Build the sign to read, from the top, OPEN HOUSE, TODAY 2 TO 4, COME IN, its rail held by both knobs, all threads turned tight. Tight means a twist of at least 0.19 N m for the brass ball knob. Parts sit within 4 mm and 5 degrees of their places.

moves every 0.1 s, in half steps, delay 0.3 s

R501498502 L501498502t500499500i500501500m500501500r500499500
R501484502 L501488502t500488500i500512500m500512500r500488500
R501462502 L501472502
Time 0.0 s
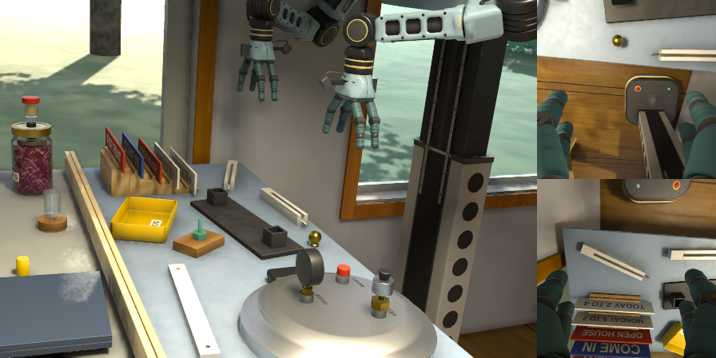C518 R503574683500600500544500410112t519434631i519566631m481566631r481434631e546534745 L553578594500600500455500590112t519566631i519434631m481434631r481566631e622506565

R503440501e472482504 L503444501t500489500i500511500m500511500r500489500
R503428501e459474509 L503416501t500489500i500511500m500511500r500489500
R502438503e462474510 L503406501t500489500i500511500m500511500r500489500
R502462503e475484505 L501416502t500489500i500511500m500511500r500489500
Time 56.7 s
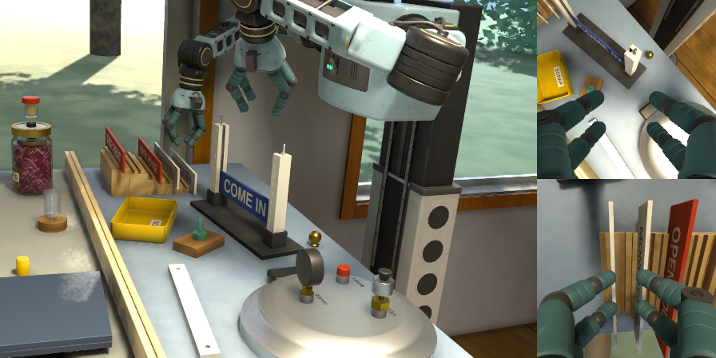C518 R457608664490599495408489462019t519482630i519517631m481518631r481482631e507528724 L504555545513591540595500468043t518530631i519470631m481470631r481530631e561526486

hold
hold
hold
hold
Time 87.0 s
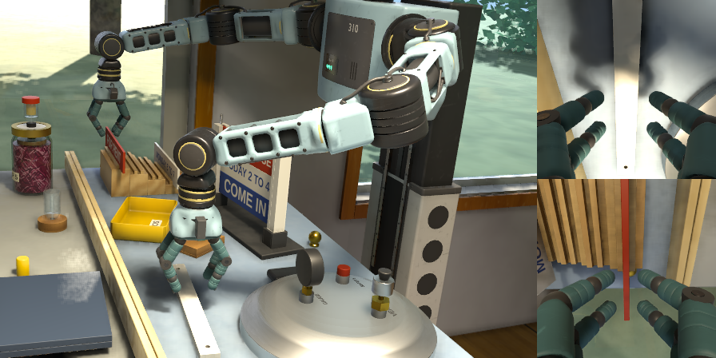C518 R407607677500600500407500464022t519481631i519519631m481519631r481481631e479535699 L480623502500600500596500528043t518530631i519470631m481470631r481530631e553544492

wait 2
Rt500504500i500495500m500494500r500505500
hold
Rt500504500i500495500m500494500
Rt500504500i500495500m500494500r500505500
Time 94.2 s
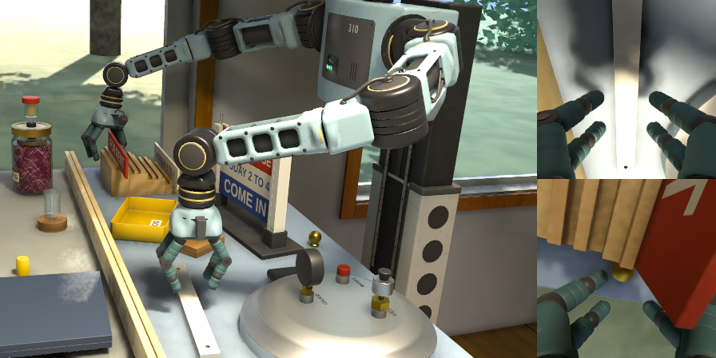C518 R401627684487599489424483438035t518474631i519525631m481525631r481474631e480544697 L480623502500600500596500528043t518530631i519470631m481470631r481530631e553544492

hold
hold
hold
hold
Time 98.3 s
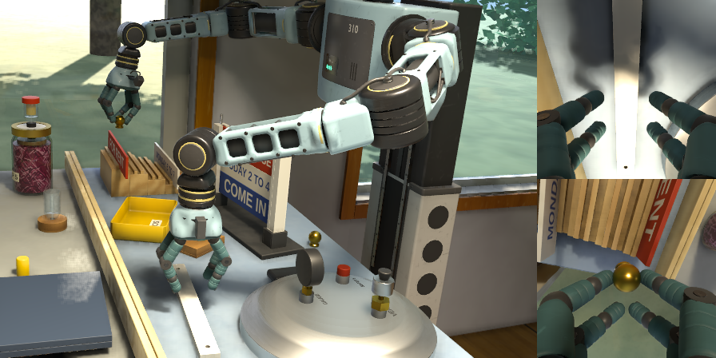C518 R413599683486598489423482438022t518481631i519520631m481508628r481492628e491532713 L480623502500600500596500528043t518530631i519470631m481470631r481530631e553544492

R638538479499504498500t500509497i500485495m500499499r500501499
R638540479t500508498i500487496m500500501r500499500
R636544480
R633550479499502498500m500499500
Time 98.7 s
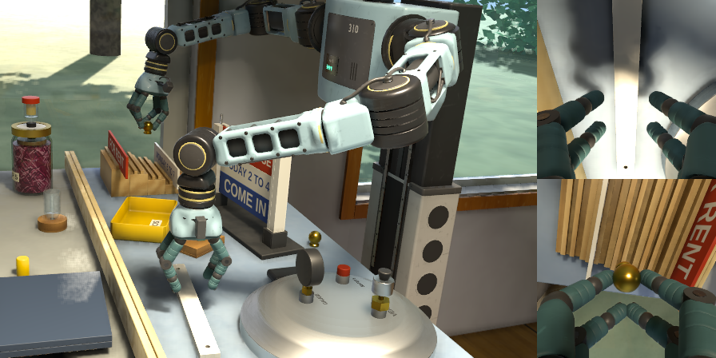C518 R433602681485598490422482440022t518482631i519520631m481507627r481494627e504529722 L480623502500600500596500528043t518530631i519470631m481470631r481530631e553544492

R627560481499504498500i500488496m500500499
R623570481t500507498i500489497m500501500r500499501e538492510
R610576483t500506498i500490497m500503501r500498501
R598578486497502499500i500491497
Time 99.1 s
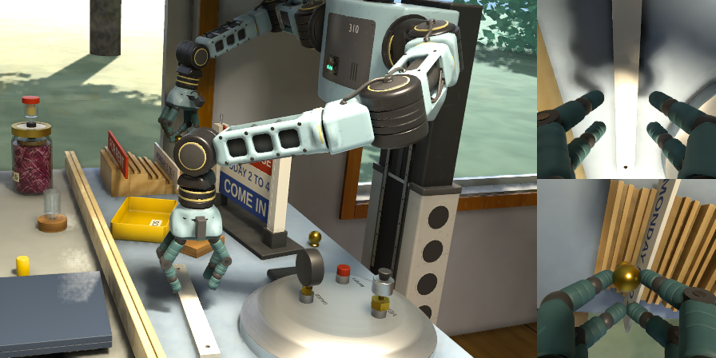C518 R454610678485598490421482441022t518481631i519520631m481507628r481492627e516525727 L480623502500600500596500528043t518530631i519470631m481470631r481530631e552544492

R579574489r500498501
R558564492
R537550493t500507498i500489497m500499500r500501500
R520536495499500498500i500488496m500499499
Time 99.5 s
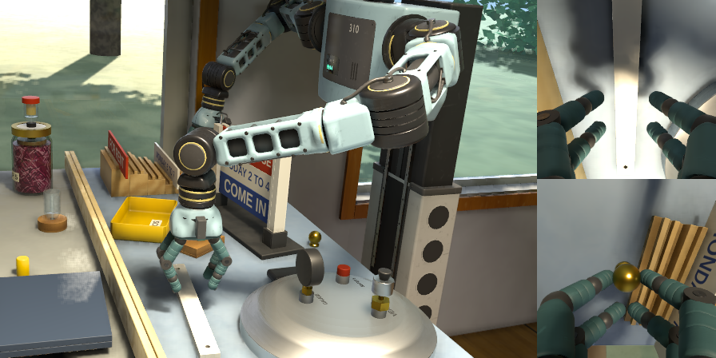C518 R471622676485598490420482443023t518481631i519520631m481509628r481491628e521524729 L480623502500600500596500528043t518530631i519470631m481470631r481530631e552544492

R511524499
R504514500i500489497
hold
hold
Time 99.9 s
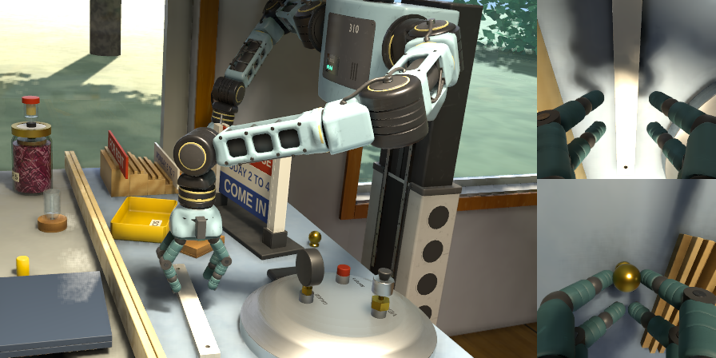C518 R476630675485598489420482443023t518481631i519520631m481509628r481491629e518526728 L480623502500600500596500528043t518530631i519470631m481470631r481530631e552544492

R502500499
Rt500506498i500490497m500501501r500499500
hold
hold
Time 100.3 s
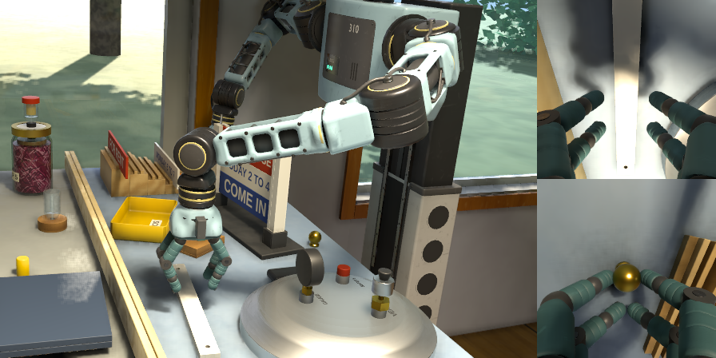C518 R477632675486598489420482443023t518481631i519520631m481509628r481491628e517526728 L480623502500600500596500528043t518530631i519470631m481470631r481530631e552544492

Rt500503499i500495498
Rt500500501i500499500m500499499r500501500
Rt500498500i500502500m500501499r500498500
Rt500496500i500504500m500504500r500496500
Rt500492499i500507499m500511501r500488501
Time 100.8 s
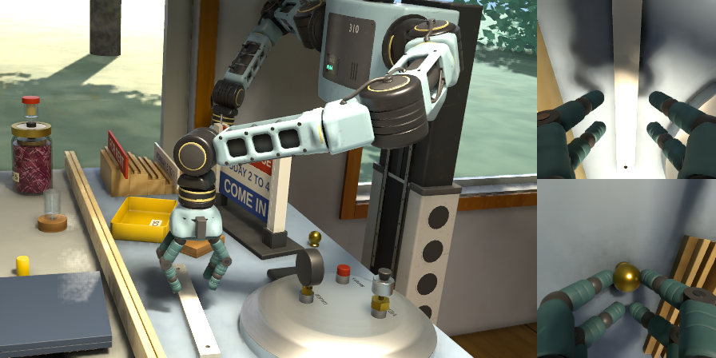C518 R477632675486598489420482443024t518481631i519521631m481510628r481491628e517526728 L480623502500600500596500528043t518530631i519470631m481470631r481530631e552544492

Rt500494500i500507500m500513503r500487502
Rt500497500i500502500m500511502r500488502
Rm500508502
R503500498502500499500m500505501
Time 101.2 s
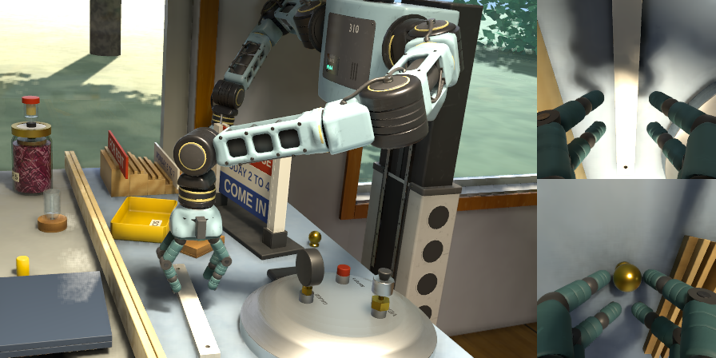C518 R477632675486598489420482443034t518475631i519526631m481515629r481484629e517526728 L480623502500600500596500528043t518530631i519470631m481470631r481530631e552544492

R506498494504500495500r500498501
R507498489510500490500
R510498481513500483500r500499500
R510498478516502479500r500499500
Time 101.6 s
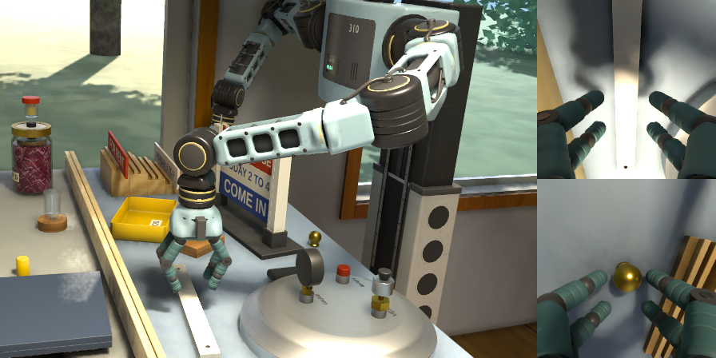C518 R477632675486599490420483443037t518474631i519527631m481524631r481476631e517527728 L480623502500600500596500528043t518530631i519470631m481470631r481530631e552544492

R510498481514502480500
R508498486511500487500
hold
hold
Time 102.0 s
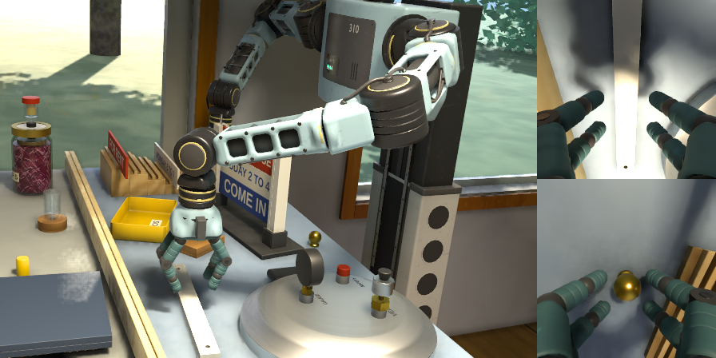C518 R478632672495600497418494442037t518474631i519526631m481525631r481474631e512529726 L480623502500600500596500528043t518530631i519470631m481470631r481530631e552544492

hold
R502500499
hold
hold
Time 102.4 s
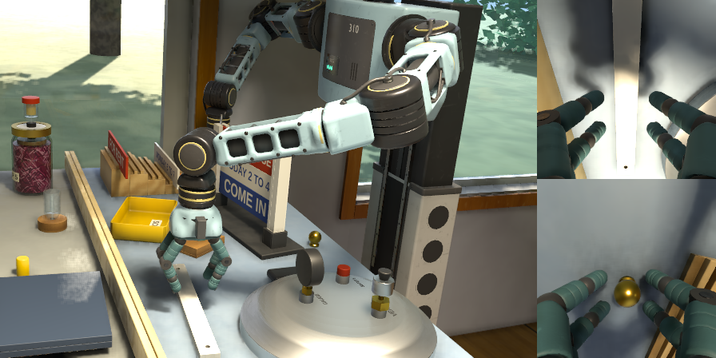C518 R479632671499600500418500442037t518474631i519526631m481525631r481474631e509531725 L480623502500600500596500528043t518530631i519470631m481470631r481530631e552544492

hold
hold
R501500502
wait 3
Rt500505500i500495500m500496500r500505500 L502504499
L502512499
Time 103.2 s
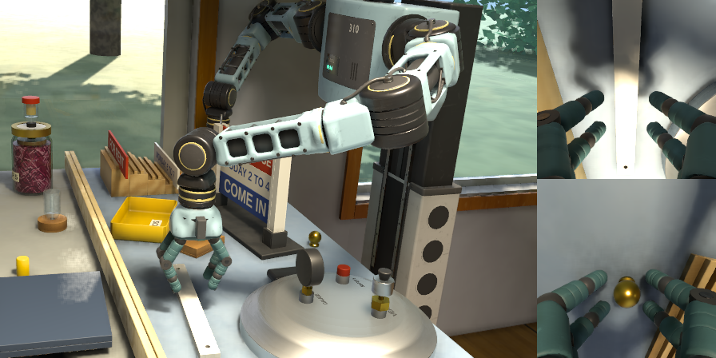C518 R479632671499600500418500442037t518474631i519526631m481525631r481474631e509531724 L480623502500600500596500528043t518530631i519470631m481470631r481530631e552544492

Rt500505500i500495500m500496500r500505500 L503526498
Rt500502500i500498500m500498500r500502500 L503538498
Rt500508498i500488497m500488497r500512497 L503546498
Rt500502500i500497500m500497500r500502500 L502546499
Rt500509497i500487496m500488496r500513496 L502538499
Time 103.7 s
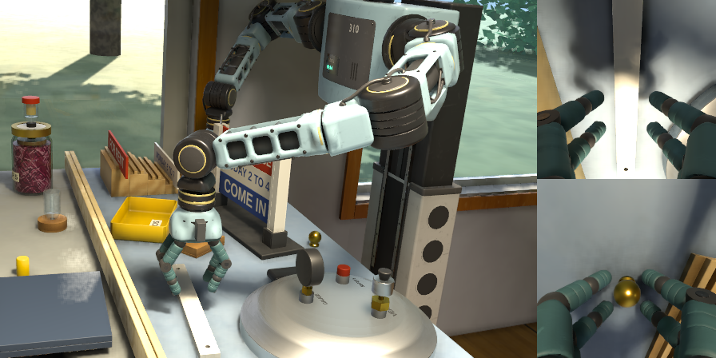C518 R479632671499600500418500442028t518478631i519522631m481522631r481478631e509531724 L480625502500600500596500528043t518530631i519470631m481470631r481530631e552545492

Rt500498501i500503501m500503501r500497501 L503528501
L503516501
hold
hold
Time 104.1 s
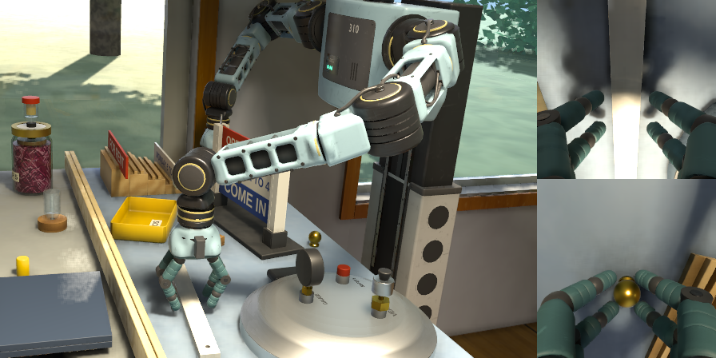C518 R479632671499600500418500442017t518483630i519516630m481516630r481484630e509531724 L480631502500600500596500528043t518530631i519470631m481470631r481530631e551548494

hold
Rt500505500i500496501m500497501r500504501 Lt500496501i500505500m500506500r500495500
Ri500496500r500504500
Rt500506500i500495500m500496500r500505500 Lt500495500i500505500r500495500
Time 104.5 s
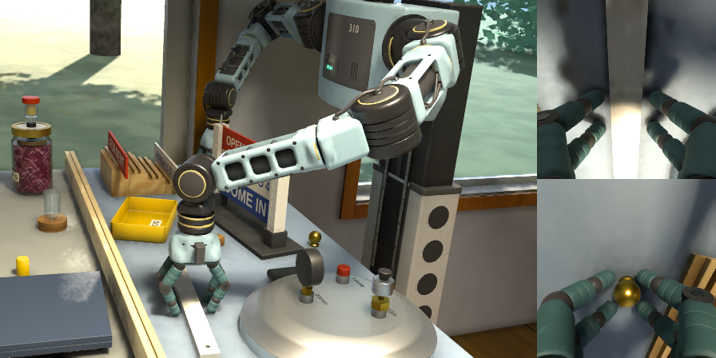C518 R479632671499600500418500442021t518481631i519518631m481518631r481482631e509531725 L480634502500600500596500528043t518530631i519470631m481470631r481530631e550549494

Rt500505500i500494500m500495500r500505500 Lt500494500i500505500m500506500r500495500
Rt500505500m500495500r500505500 Lt500494500i500505500m500506500r500495500
Rt500506500i500495500m500495500r500505500 Lt500495500i500505500r500495500
Rt500501500i500499500m500495500r500505500 Lt500499500i500502500m500506500r500495500
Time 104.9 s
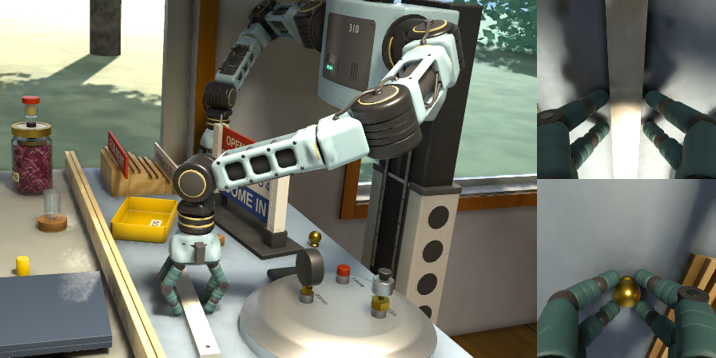C518 R479632671499600500418500442011t518487631i519514631m481515631r481486631e509531724 L480634502500600500596500528034t518525631i519475631m481474631r481526631e550549494

Rm500495500r500505500 Lt500498499m500503499r500498499
Rm500499500r500505500 Lt500486495i500520493m500520492r500481493
Rt500512495i500484493m500485493r500514493 Lt500475489i500535482m500536481r500466482
Rt500520489i500472484m500475484r500524484 Lt500469483i500544471m500545471r500457472
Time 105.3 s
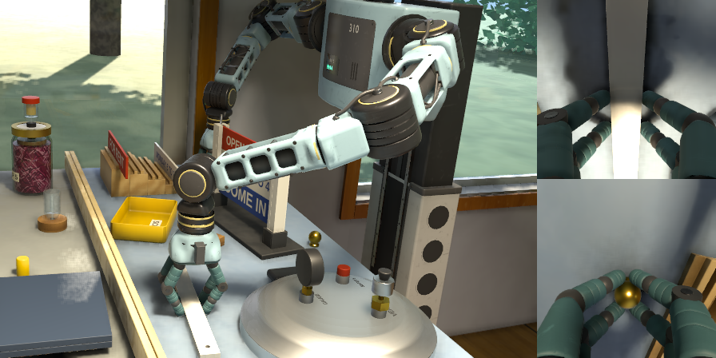C518 R479632671499600500418500442003t518491631i519511631m481510631r481491631e509531724 L480634502500600500596500528029t518522632i519477631m481477632r481522632e550549494

Rt500522487i500469479m500470479r500528479 Lt500470484
R502496499t500519489i500471481r500527481 L502498499r500459473
R502484499m500472481 L502486499
R502470499 L502470499r500459474
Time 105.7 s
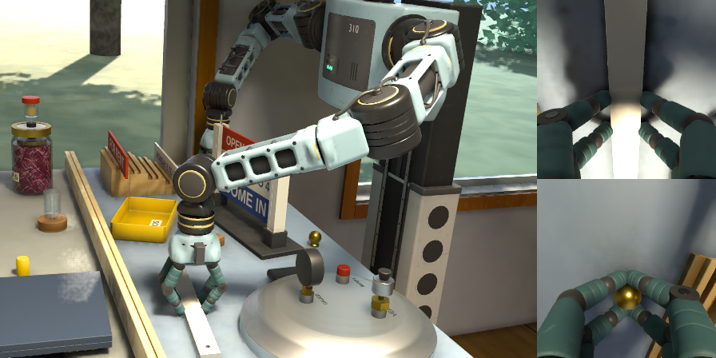C518 R479632671499600500418500442000t519495629i519506630m481506630r481496630e509531724 L480634502500600500596500528024t518519630i519479631m481479631r481519630e550549494

R502458499 L502458499
R504456500 L503454501
R503466501t500521487i500469477m500469477r500530477 L503466501
Rt500523485i500466473m500466473r500533473 L503480501
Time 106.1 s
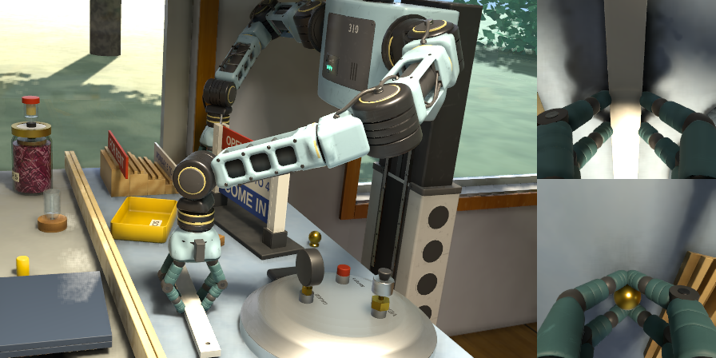C518 R479629671499600500418499442000t519496629i519506630m481506630r481496629e510530725 L480632502500600500596500528024t518519630i519479631m481479631r481519630e551548494

Rt500525482i500463469m500463469r500535469
hold
Rt499525483
Rr500535470
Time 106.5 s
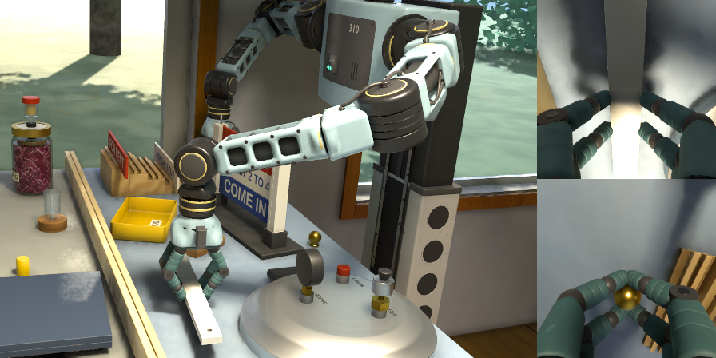C518 R479625671499600500418500442000t519496629i519506629m481506630r481496629e513528726 L480627502500600500596500528024t518519630i519479631m481479631r481519630e552546492

R503494501 L503494501t500472486
R503476501 L503474501
R502454499 L502450499
R502438499 L502432499
R504434500 L503430501
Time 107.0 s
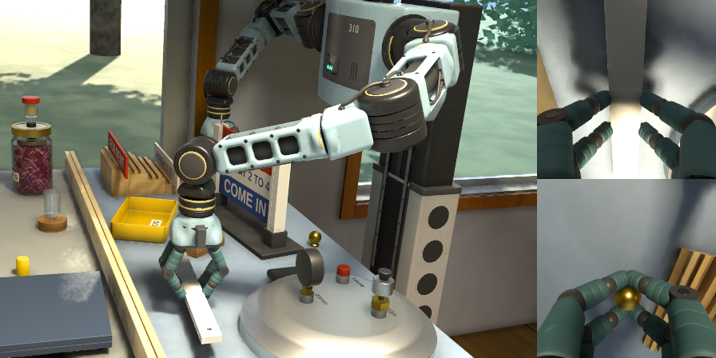C518 R479624671499600500418500442000t519496629i519506630m481506630r481497629e513528726 L480627502500600500596500528024t518519630i519479631m481479631r481519630e552546492

R504450500 L503446501
hold
hold
hold
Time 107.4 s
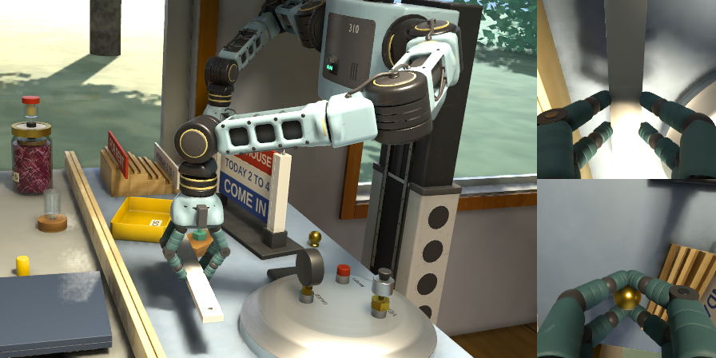C518 R479615671499600500418499442000t519496629i519506630m481506630r481497629e517526728 L480617502500600500596500528024t518519630i519479631m481479631r481519630e554542491

hold
R503498501
hold
R503492501e500500500 L502492499e498492501
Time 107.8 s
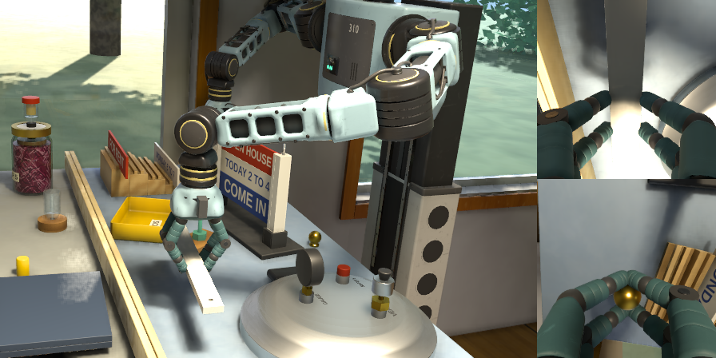C518 R479613671499600500418500442000t519496629i519506630m481506630r481497629e518525728 L480614502500600500596500528024t518519630i519479631m481479631r481519630e554541490

R503482501e500490500 L502482499e498482501
R500468500e500474500 L502468499e498468501
R503454501e500458500 L503454501e498456501
R503440501e500448500 L503440501e500446500
R503430501e503442501 L503430501e500438500
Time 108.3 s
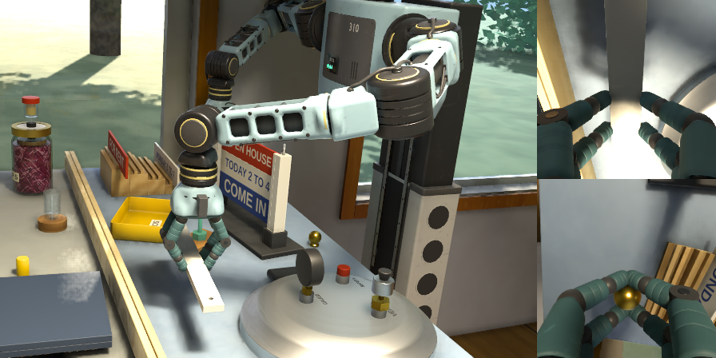C518 R479612671499600501418500442000t519496629i519506630m481506630r481497629e519524728 L480614502500600500596500528024t518519630i519479631m481479631r481519630e554540490

R502430499e500440500 L503430501e500436500
R502432499e500438500 L503432501e498436501
R502436499e497438499 L502436499e498438501
R503436501e497438499 L502434499e498438501
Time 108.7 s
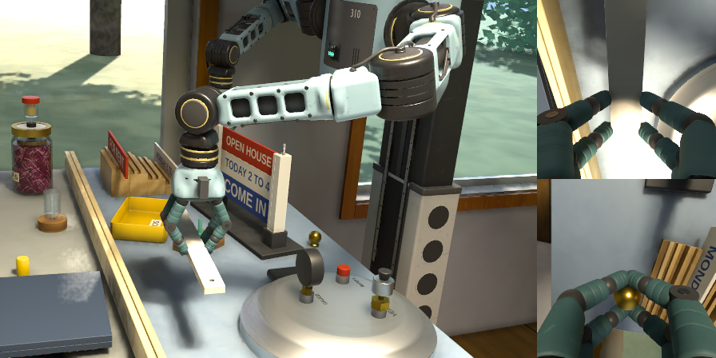C518 R479605671499600500418500442000t519496629i519506630m481506630r481497629e519517728 L480607502500600500596500528024t518519630i519479631m481479631r481519630e554532490

R503436501e497438499 L502436499e498438501
R503438501e497440499 L503438501e498440501
R503438501e497440499 L503438501e498440501
R503440501e497442499 L503440501e498440501
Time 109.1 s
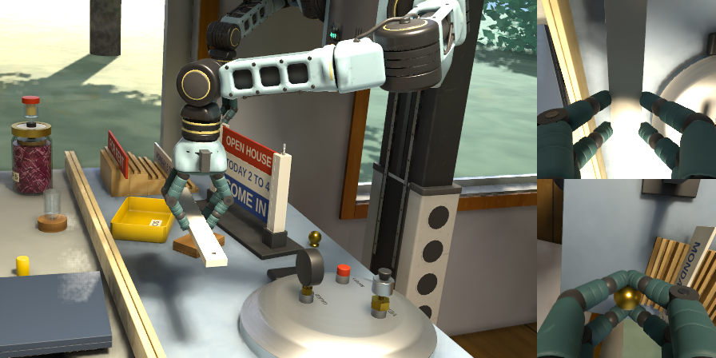C518 R479593671499600500418500442000t519496629i519506630m481506630r481497629e520507728 L480595502500600500596500528024t518519630i519479631m481479631r481519630e554522490

R502438499e497440499 L503438501e498440501
R502438499e497440499 L503438501e498440501
R502438499e497440499 L503438501e498440501
R503440501e497440499 L502440499i500544470e498440501
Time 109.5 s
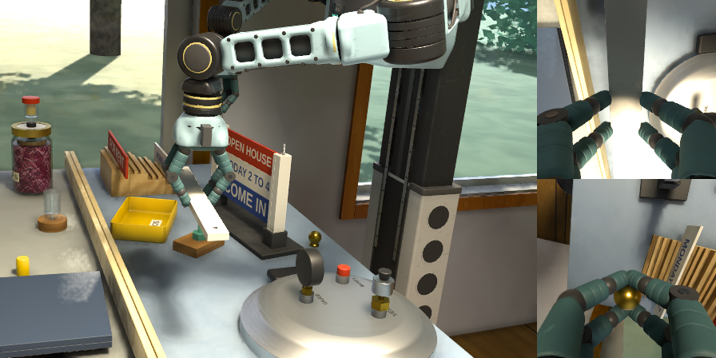C518 R479583671499600500418500442000t519496629i519506630m481506630r481497629e520497728 L480585502500600500596500528024t518519630i519479631m481479631r481519630e554512490

R503444501e495442499 L502444499e498442501
R503454501e492446498 L502454499e497448502
R503466501e492460498 L503466501e497460502
hold
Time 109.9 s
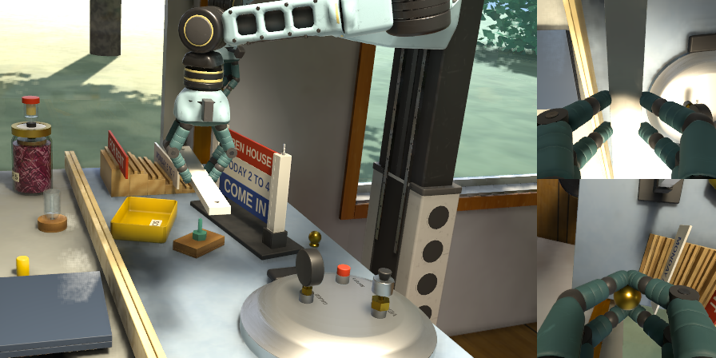C518 R479574671499600500418500442000t519496629i519506630m481506630r481497629e520488728 L480575502500600500596500528024t518519630i519479631m481479631r481519630e554502490

hold
hold
hold
L504496511
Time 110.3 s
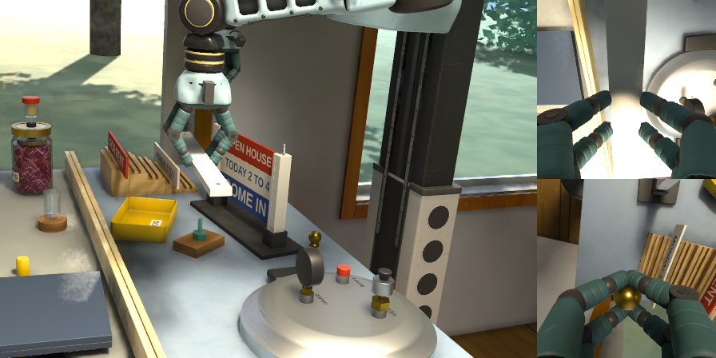C518 R479568671499600501418500442000t519496629i519506630m481506630r481497629e519480728 L480569502500600500596500528024t518519630i519479631m481479631r481519630e554495490

L506498527498498501500
L510498554498496501500
L514500582500494500500
L519500609500492500500
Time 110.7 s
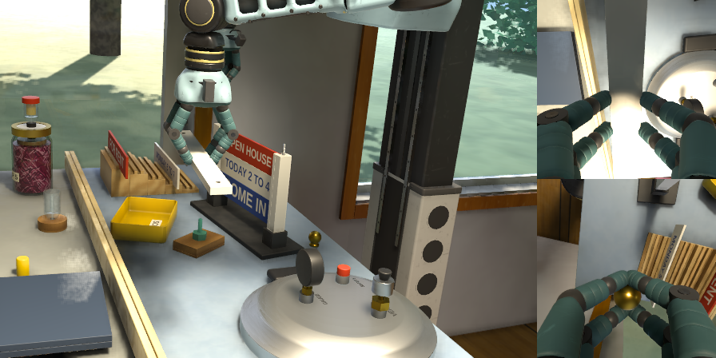C518 R479567671499600500418500442000t519496629i519506630m481506630r481497629e519480728 L480569503500600500596500528024t518519630i519479631m481479631r481519630e554495490

L523502630500490500500
L526502639500490500500
L528502643500490500500
R502498499 L529500644503490501500
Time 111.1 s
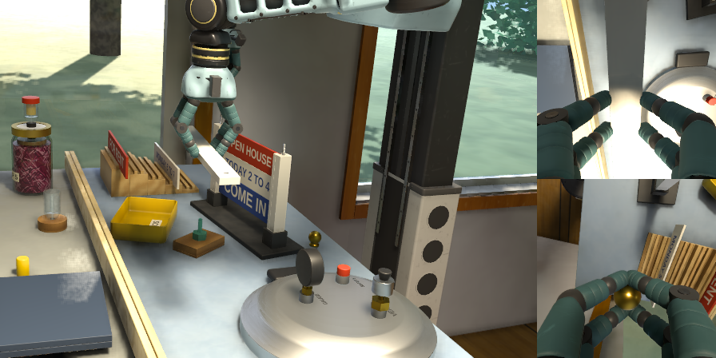C518 R479567671499600500418500442000t519496629i519506630m481506630r481497629e519480728 L482569516500600499595501531024t518519630i519479631m481479631r481519630e553496491

L529500644503488501500
L532502645503488501500
L534502644500490500500
L536502643500490500500t501473487
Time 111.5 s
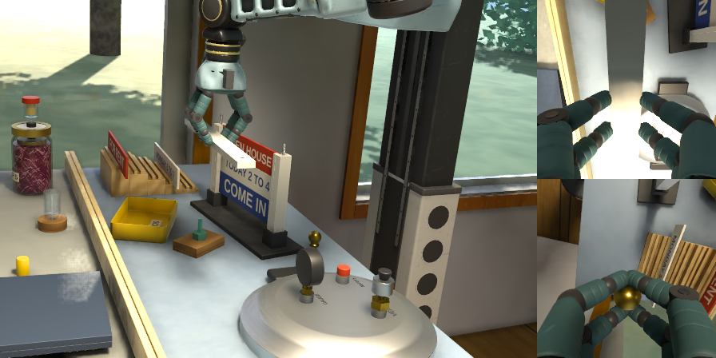C518 R479567671499600500418500442000t519496629i519506630m481506630r481497629e519480728 L485570536500600499593501536024t518519630i519479631m481479631r481519630e548498494

L537500642500490500500
L539502641501490502500
L541502640503490501500
L542502637503490501500
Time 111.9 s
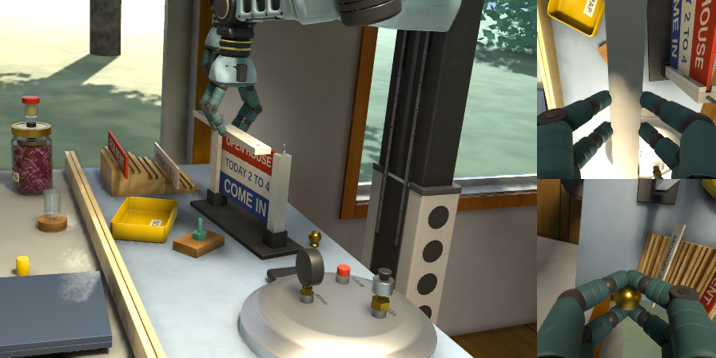C518 R479567671499600500418500442000t519496629i519506630m481506630r481497629e519480728 L490570559500600499591501542024t518519630i519479631m481479631r481519630e539502502

L540504631503490501500
L536508611500490500500
L529512587
L521514557
